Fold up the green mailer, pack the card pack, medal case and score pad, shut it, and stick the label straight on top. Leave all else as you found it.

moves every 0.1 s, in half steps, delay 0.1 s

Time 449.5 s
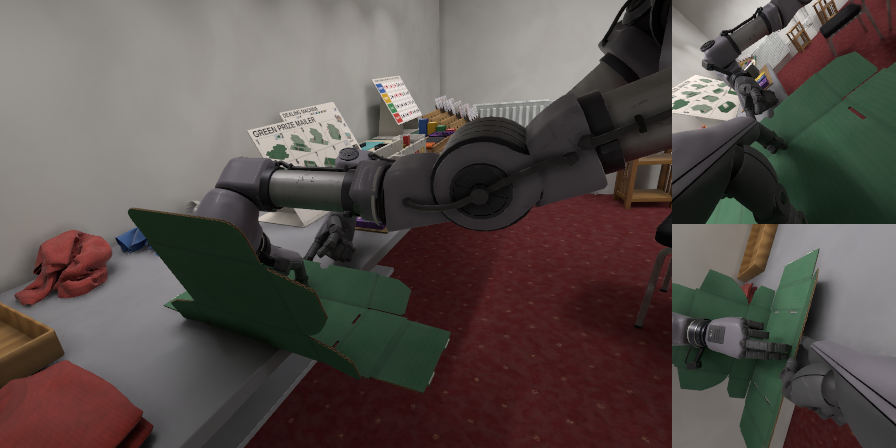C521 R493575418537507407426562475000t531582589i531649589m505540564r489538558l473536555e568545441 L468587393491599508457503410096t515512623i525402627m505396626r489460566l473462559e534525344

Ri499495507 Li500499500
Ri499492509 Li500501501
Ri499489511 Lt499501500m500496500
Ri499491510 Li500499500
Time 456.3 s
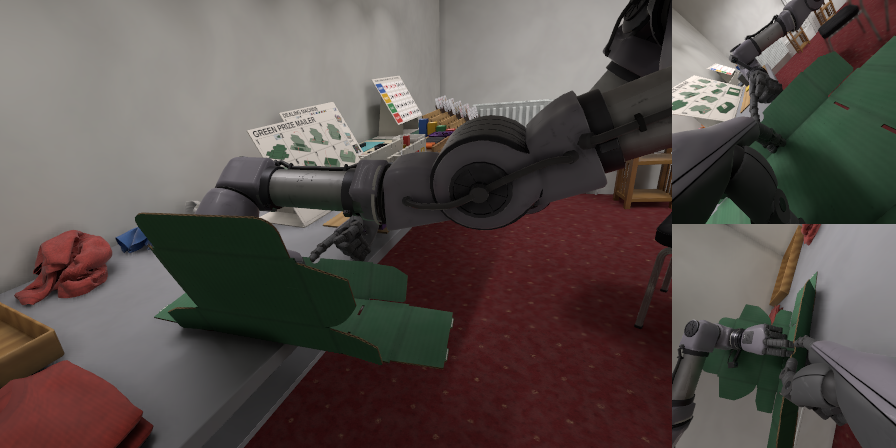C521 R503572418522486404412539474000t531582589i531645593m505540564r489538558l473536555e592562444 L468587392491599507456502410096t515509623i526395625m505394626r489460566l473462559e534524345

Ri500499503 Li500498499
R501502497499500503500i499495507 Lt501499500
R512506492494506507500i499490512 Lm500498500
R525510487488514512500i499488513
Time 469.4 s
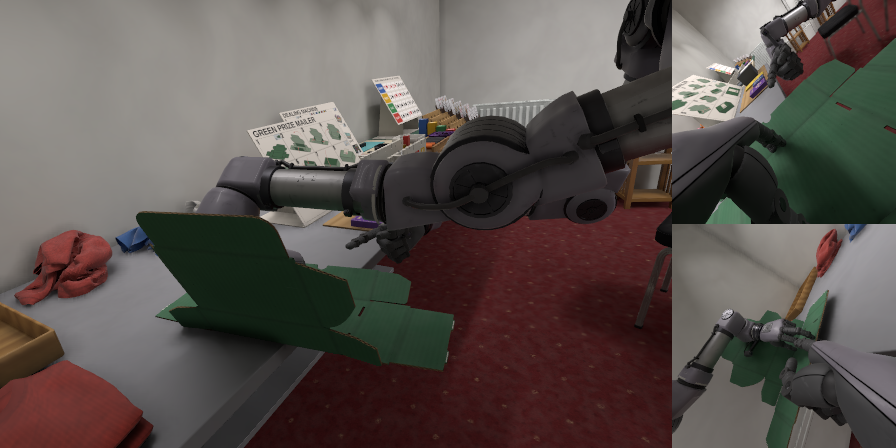C521 R526574412502493400401514497000t531582589i530643597m505540564r489538558l473536555e630571444 L469587392491599507456502410096t516508623i526396625m505393625r489460566l473462559e534524345

R544552485505520522500
R516570486503512527500
R498580486502504530500
R487568480500500524500
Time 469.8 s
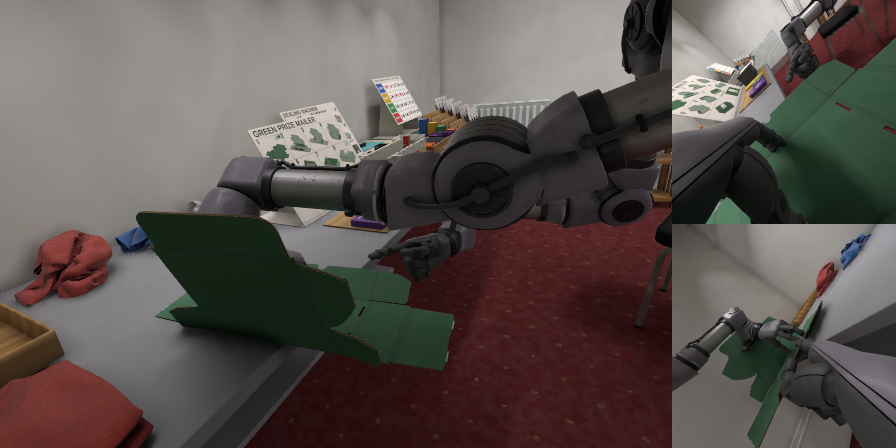C521 R531590408493495400401492507000t531582589i530643597m505540564r489538558l473536555e636572439 L469587393491599507456502410096t516508623i526396625m505393625r489460566l473462559e534524345

R484550470499500518500
R482526460
R481508452
R485498452
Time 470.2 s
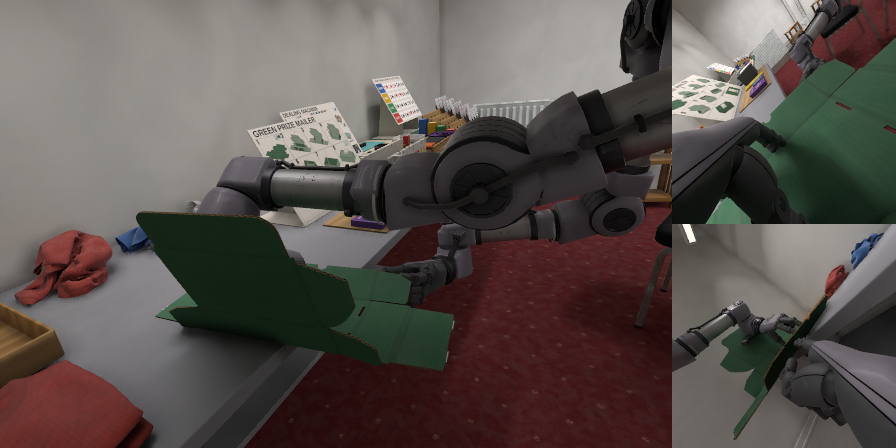C521 R527594400493494400401487507000t531582589i530643597m505540564r489538558l473536555e629574431 L469587392491599507456502410096t516508623i526396625m505393625r489460566l473462559e534525345

R491496456502498499500
R496498462
R496498467i500499500
R493498470501498502500i500500499 Lm500499501
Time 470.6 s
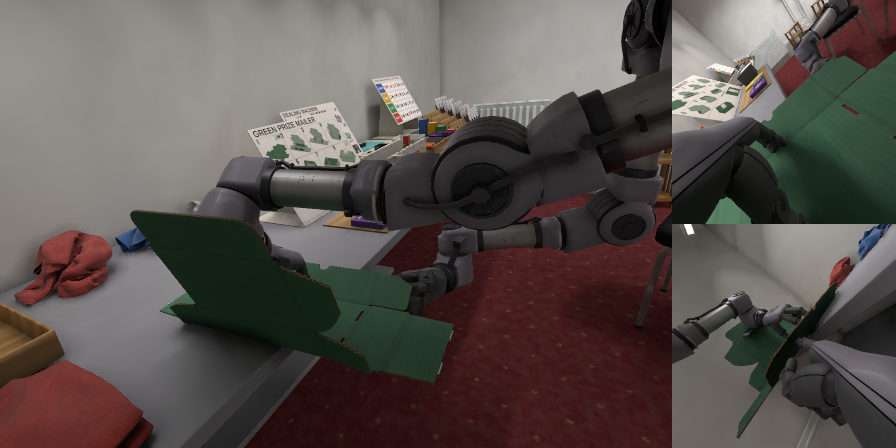C521 R526594393494494400401488507000t531582589i530644596m505540564r489538558l473536555e628575424 L469587392491599507456502410096t516508623i526397625m505394625r489460566l473462559e534524345

R491498471i500499500 Li500497499
R490498472i500498502 Li500496498
R489498470i500497503 Lt499502500
R488500473500496500500i500497505 Lt499503500i500496499
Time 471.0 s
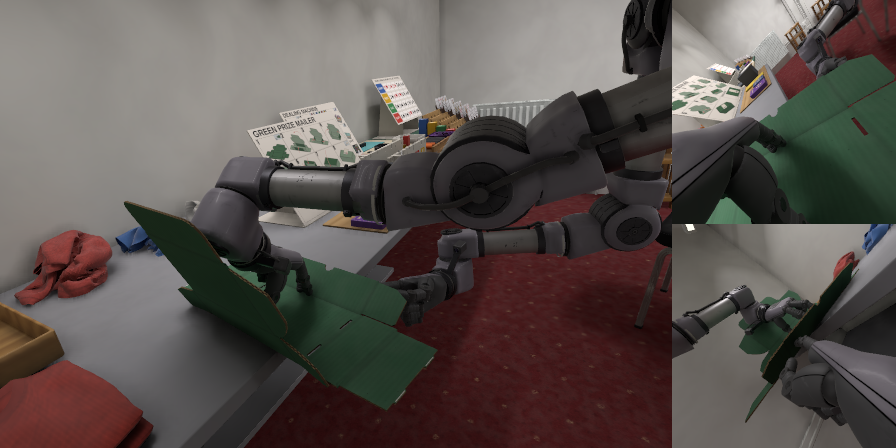C521 R524594386494494400401487506000t531582589i530643597m505540564r489538558l473536555e626576418 L469587392491599507456503410096t516509623i526398625m505393626r489460566l473462559e534524345

R486500473i499495507 Lt499503500i501494498
R482500475i499495507 Lt500502500
R482500475503498501500i500497503 Li500496499
R481500478i500502497
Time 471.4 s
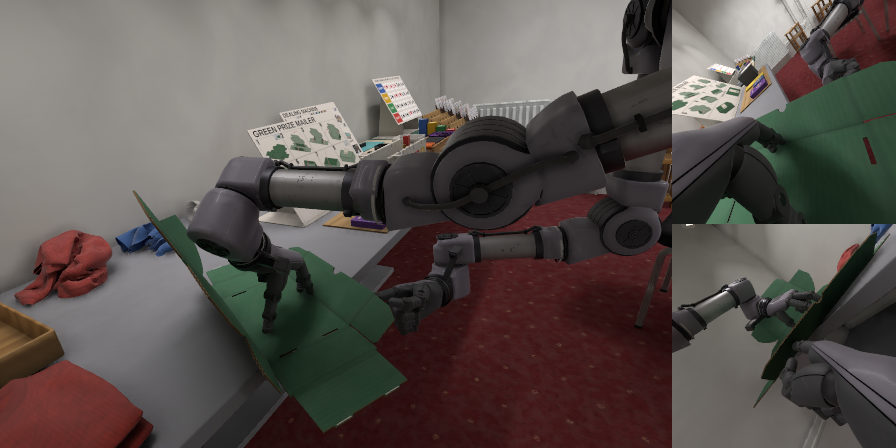C521 R520594381496494400401487505000t531582589i530637604m505540564r489538558l473536555e622575414 L469587392491599507456502410096t515512623i526393624m505393626r489460566l473462559e534524345

R480498480501496502500i501506493
R488498488i501506493
Ri501506493 Li500498499
R500500500i501506493 Li500499500
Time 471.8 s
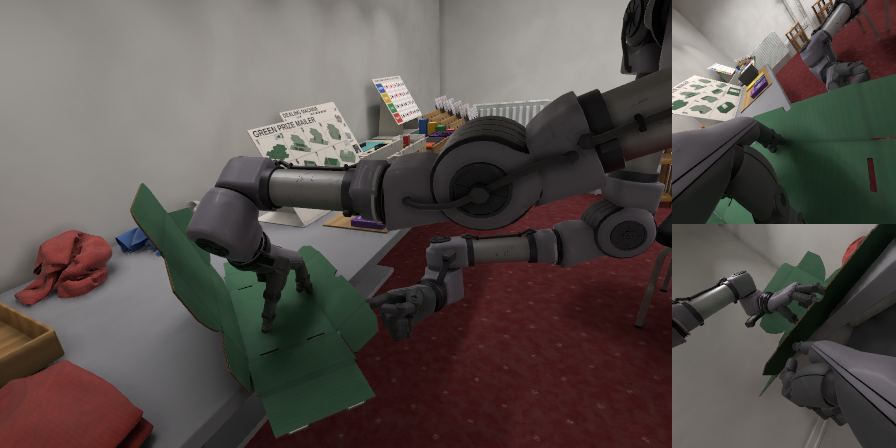C521 R518594379498494400401487503000t531582589i530640602m505540564r489538558l473536555e619575412 L468587392491599507456503410096t515512623i526393624m505393626r489460566l473462559e534524345

hold
Ri501505493
Ri501505493
Ri501505493 Li500501500
R497498497
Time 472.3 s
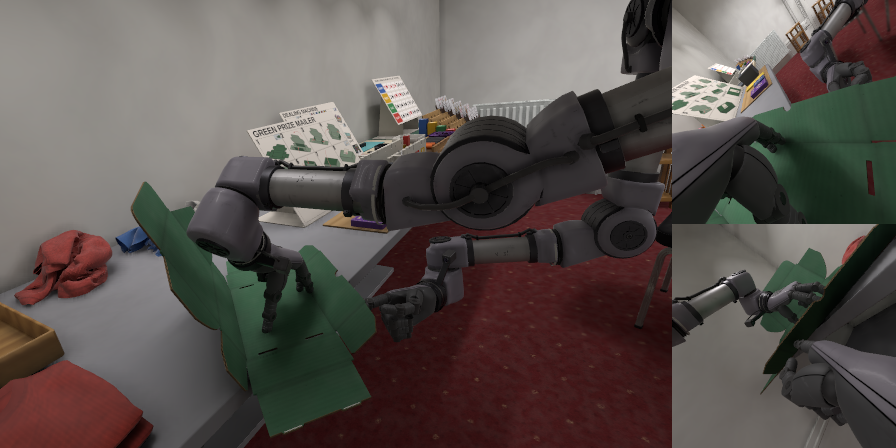C521 R518594379498494400401487503000t531582589i530643598m505540564r489538558l473536555e619575412 L469587392491599507457503410096t515512623i526392623m505393626r489460566l473462559e534524345

R489498485502500499500 Li500502501
R481496478i501505493 Li500502501
R477496478502498499500i501505493
R476496485502496499500i501505493
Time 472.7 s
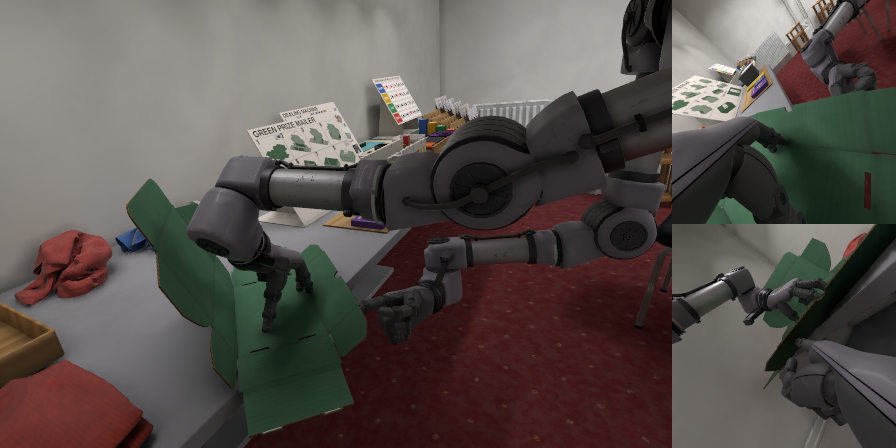C521 R516594375498495400401489503000t531582589i531647592m505540564r489538558l473536555e616574409 L468587392491599507457503410096t515512623i526394624m505393626r489460566l473462559e534524344

R474496492i501504493
R473496493503496501500i500503495
R471496493504496498500i500498501 Li500501500
R470496496504496498500i499493509
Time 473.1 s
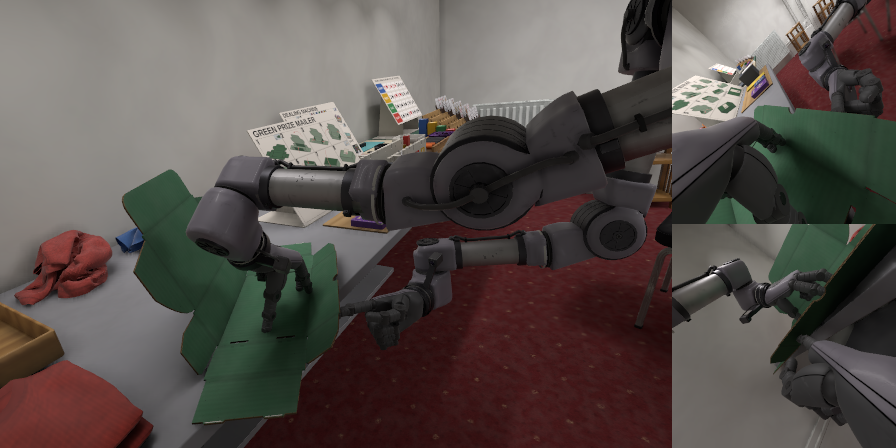C521 R509593373501496400400491500000t531582589i531649589m505540564r489538558l473536555e609573409 L468587393491599508457503410096t515512623i526394624m505393626r489460566l473462559e534524345

R471496498i498487515
R473498499503496501500i499491511
R474498501504496498500i499493508 Li500501501
R471498504504496498500i500498503
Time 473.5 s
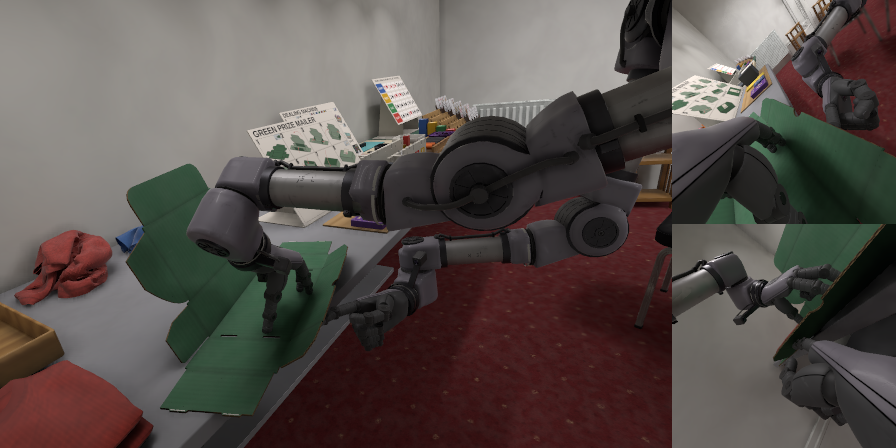C521 R504593373503497400400491497000t531582589i529637603m505540564r489538558l473536555e602571410 L469587392491599507457503410096t515512623i526395624m505393626r489460566l473462559e534524345

R471496504502496499500i500504497 Li500500499
R476496504502498499500i501511488 Li500500499
R486498504i502513486 Li500499499
R496500502i501511487 Li500503502
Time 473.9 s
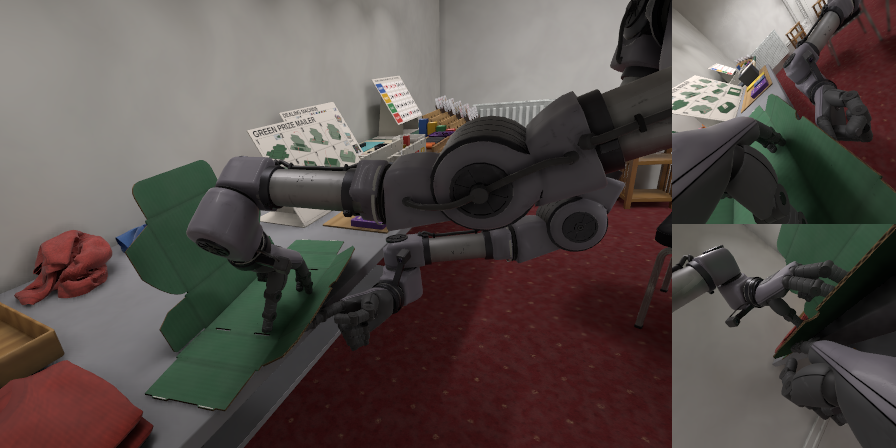C521 R498592374505498400400493495000t531582589i530641599m505540564r489538558l473536555e596569412 L468587393491599507457503410096t515512623i526394623m505393626r489460566l473462559e534524345

Ri501510486 Li499506503
Li499508503
Ri501504493 Li499507502
Ri501504492
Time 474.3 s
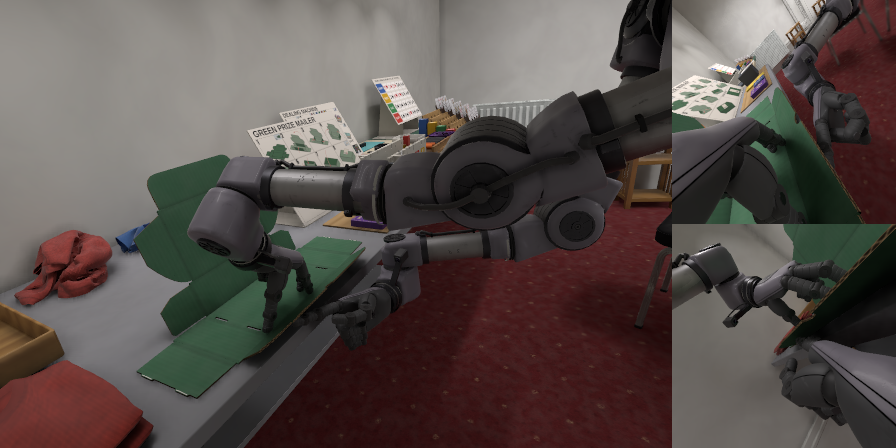C521 R499593374505499400400493495000t531582589i531648591m505540564r489538558l473536555e596569412 L469587393491599507457503410096t515512623i526396625m505393626r489460566l473462559e534524345

hold
R517500503
R546504510 L501500497
R567510514500502504500i501504492 L508500494
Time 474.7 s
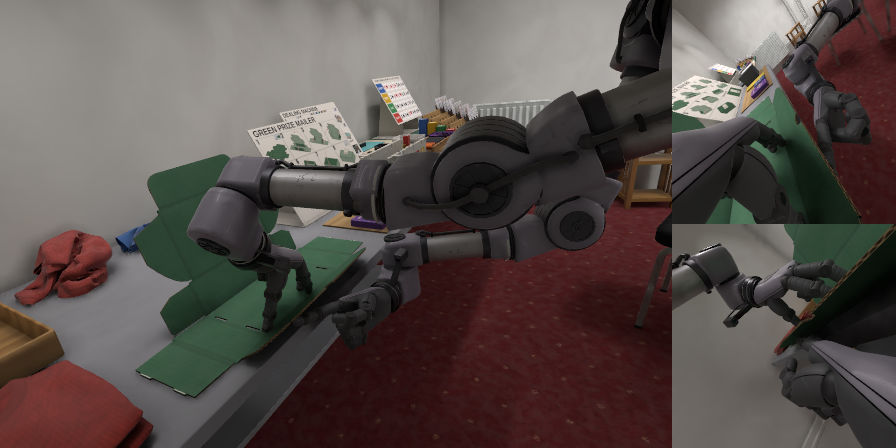C521 R501592374505499400400493495000t531582589i531649590m505540564r489538558l473536555e601571412 L468587393491599507457503410096t515512623i526397625m505393626r489460566l473462559e534525345

R569514513499506507500i500502496 L520500491i500503500
R559514515498512510500i500498503 L529500487i500497499
R549516517497518512500i500497505 L533500485
R548518518496520515500i500497504 L533502485i500498500
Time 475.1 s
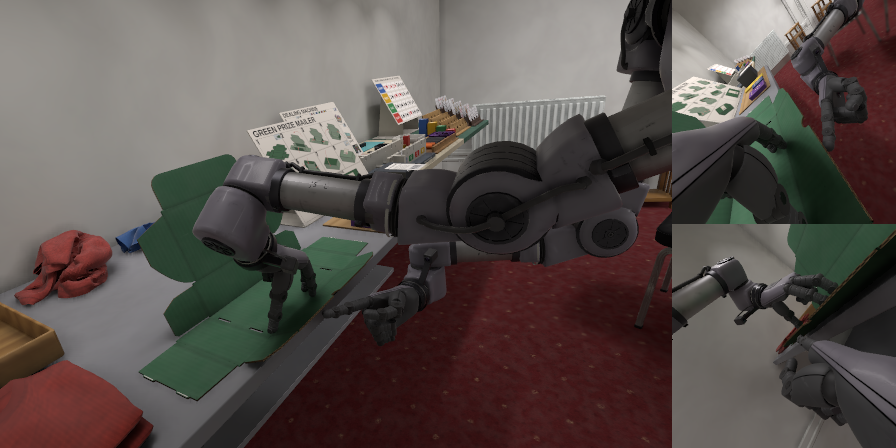C521 R514595377499498400401488502000t531582589i531648591m505540564r489538558l473536555e616575412 L473587390491599507456502410096t515512623i525399625m505393626r489460566l473462559e541536344

R545520517495520518500i500498502 L532502488i500498499
R546520519495520518500i500497503 L531500486i500498499
R545518517497520517500i500498503 L531500486
R545518517497520517500i500498502 L531502486
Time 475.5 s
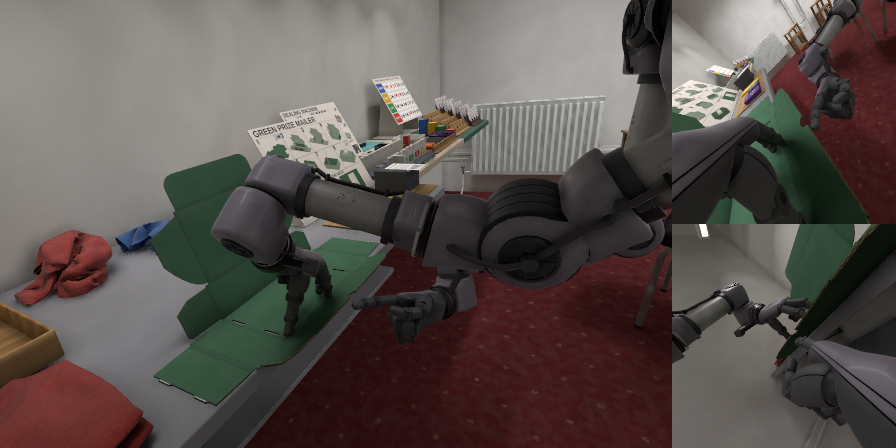C521 R523599381484495401404476516000t531582589i530644595m505540564r489538558l473536555e627576414 L479587388490599507457502410096t515512623i526396624m505393626r489460566l473462559e548544344

R545520517497520517500 L531502486
R534516513497516512500 L531500486i500502501
R518506505 L532500488
L524500489
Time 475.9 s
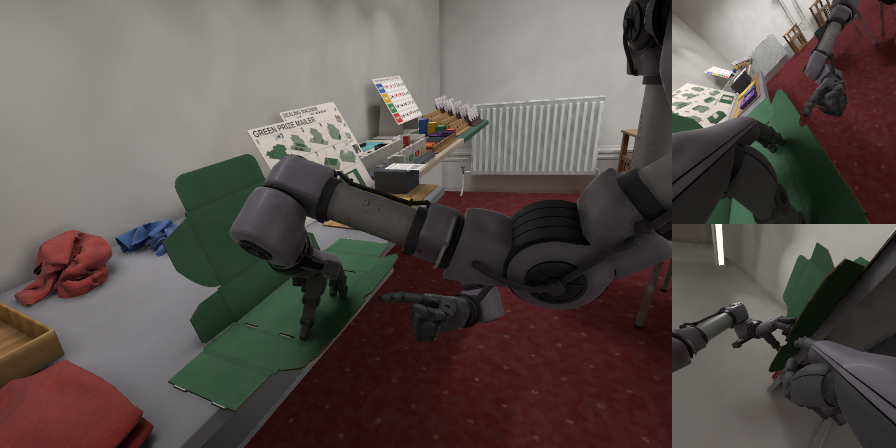C521 R530602385472491404410467529000t531582589i530643597m505540564r489538558l473536555e633576415 L486587385491599507457502410096t515512623i526396624m505393626r489460566l473462559e554550344

R498500501498500501500 Li500500499
R498500501 L493500503i500499499
L476500515i500501501
L463498521498502501500i500502502
